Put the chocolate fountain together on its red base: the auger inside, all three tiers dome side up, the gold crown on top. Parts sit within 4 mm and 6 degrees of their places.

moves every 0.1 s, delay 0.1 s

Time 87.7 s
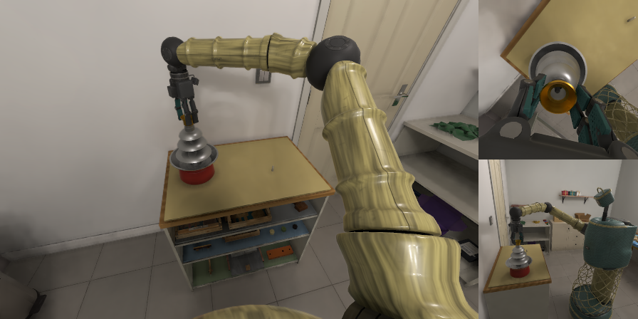C538 R447584421501600501567500426054e555527368

hold
hold
R500500500500500500529
hold
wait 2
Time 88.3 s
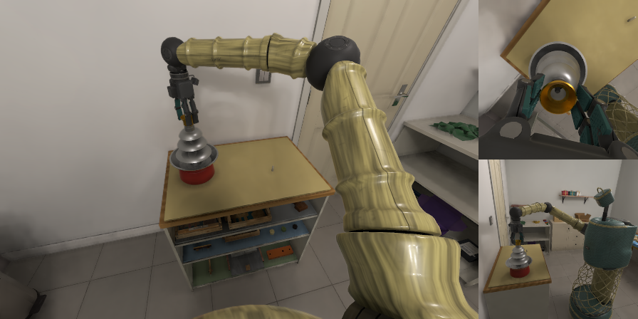C538 R447584421501600501567500426083e555527368

R500498499
R500494499
R500487500
R499475499
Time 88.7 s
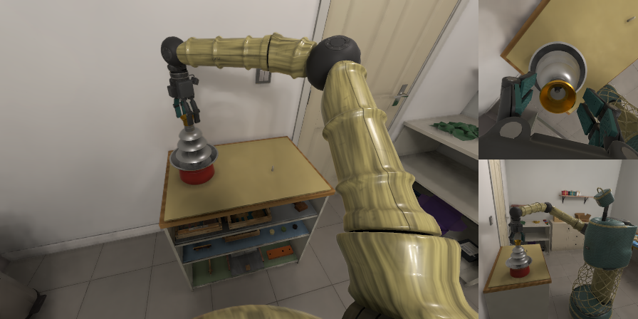C538 R448582421501600501567500426084e555526367

R500464496
R503461486
R506462477e510477487
R509471470
